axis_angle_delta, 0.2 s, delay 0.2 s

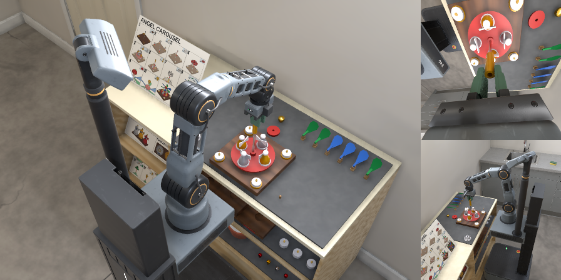R 432 17 249, -1 -1 -100, 100 4 -1, 17. Base. Camera -457 -639 1421, 46 46 -76, 69 -72 -2

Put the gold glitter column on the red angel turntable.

position: 0.0 0.0 -0.8; gripper: 1.2
base: 0.0 0.0 0.0
